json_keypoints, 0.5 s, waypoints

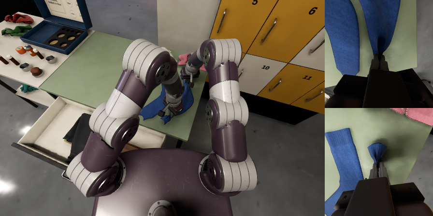R 605 -151 170, 28 3 -96, 13 -99 0, 7. L 374 -54 167, 1 -1 -100, -77 -64 -1, 7. Base. Head 0 60. Camera 10 -1 864, 50 0 -87, 0 -100 0
{"right": {"points": [572.2, -155.2, 285.6, 603.5, -137.8, 170.3, 607.0, -164.6, 170.3]}, "left": {"points": [373.1, -53.1, 286.7, 364.2, -62.2, 166.6, 384.7, -45.1, 166.7]}, "base": [0.0, 0.0, 0.000], "head": [-0.002, 1.048]}

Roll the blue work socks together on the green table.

{"right": {"points": [569.1, -142.9, 320.9, 607.9, -123.9, 208.1, 611.6, -151.4, 208.1]}, "left": {"points": [377.8, -39.0, 323.4, 368.3, -48.0, 203.3, 389.4, -30.4, 203.4]}}
